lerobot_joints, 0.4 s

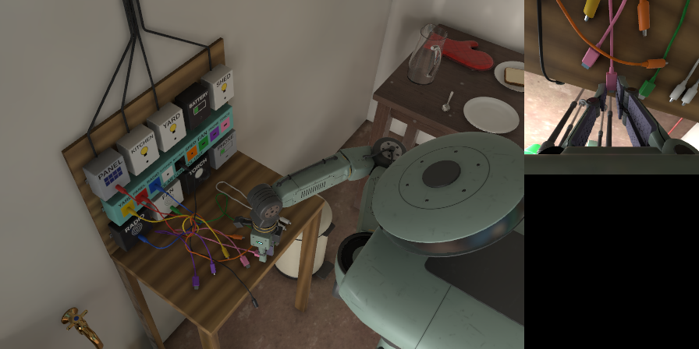R joints 76 95 -80 143 101 -92 -130, 517 -19 32, 1 0 -100, 32 -95 0, 15. Torso joints 604. Base. Camera 81 568 1250, 39 -51 -77, -80 -60 0
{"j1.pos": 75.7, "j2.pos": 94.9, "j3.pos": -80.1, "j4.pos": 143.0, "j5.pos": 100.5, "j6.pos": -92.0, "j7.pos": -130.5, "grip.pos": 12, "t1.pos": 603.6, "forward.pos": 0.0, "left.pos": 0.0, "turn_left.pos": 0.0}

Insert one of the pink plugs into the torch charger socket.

{"j1.pos": 76.5, "j2.pos": 93.6, "j3.pos": -82.6, "j4.pos": 143.9, "j5.pos": 97.8, "j6.pos": -91.3, "j7.pos": -131.3, "grip.pos": 25, "t1.pos": 603.7, "forward.pos": 0.1, "left.pos": 0.0, "turn_left.pos": 0.0}
